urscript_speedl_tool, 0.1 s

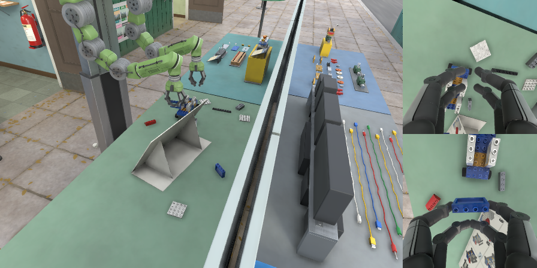R -118 733 1221, 0 100 -1, 97 0 -22, 56, tips 18 -35 146, 18 38 146, -18 5 139, -18 -5 139. L 8 721 1472, 8 100 0, 99 -8 -10, 16, tips 19 16 147, 18 -16 147, -18 -16 146, -18 16 146. Base. Camera 880, 3 61 79, 100 -5 0

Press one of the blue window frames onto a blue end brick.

speedl(in_tool([0.146, 0.045, 0.036, 0.00, 0.00, 0.36]), a=5) # right
rq_move(171) # right
set_thumb([0.000, 0.000, 0.000]) # right
set_index([0.000, 0.000, 0.000]) # right
set_middle([0.000, 0.000, 0.000]) # right
set_ring([0.000, 0.000, 0.000]) # right
speedl(in_tool([-0.049, -0.058, 0.101, 0.20, -0.01, 0.69]), a=5) # left
rq_move(223) # left
set_thumb([0.000, 0.000, 0.000]) # left
set_index([0.000, 0.000, 0.000]) # left
set_middle([0.000, 0.000, 0.000]) # left
set_ring([0.000, 0.000, 0.000]) # left
set_base([0.000, 0.000, 0.00])
